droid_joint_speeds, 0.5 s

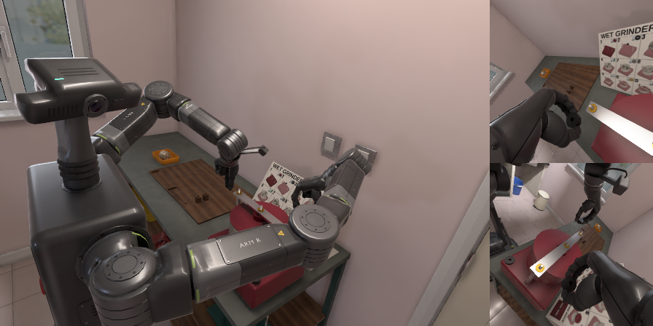R joints 94 17 -80 41 121 -93 -78, 570 -103 320, 0 0 -100, -27 96 0, 24, tips 16 26 124, 23 65 125, 6 65 125, -10 42 56, -22 42 51. L joints 120 23 -113 105 90 -101 136, 450 147 319, -1 -1 -100, -46 -89 1, 24, tips 15 -27 124, 24 -65 126, 7 -66 125, -10 -42 56, -22 -42 51. Torso joints 381. Base. Camera -46 -549 812, 56 71 -43, 80 -59 8

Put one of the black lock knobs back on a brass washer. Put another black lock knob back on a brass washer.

[-0.02, -0.07, 0.00, 0.19, -0.03, -0.64, -0.89, 0.91, 0.000, 0.000, 0.000, 0.000, 0.000, 0.000, 0.000, 0.000, 0.000, 0.001, 0.003, -0.003, 0.000, 0.000, 0.000, -0.12, -0.35, -0.22, -0.80, 0.40, -0.13, 0.37, 0.91, 0.000, 0.000, 0.000, 0.000, 0.000, 0.000, 0.000, 0.000, 0.000, 0.000, 0.000, 0.000, 0.000, 0.000, 0.000, 0.001, 0.000, 0.000, 0.000]
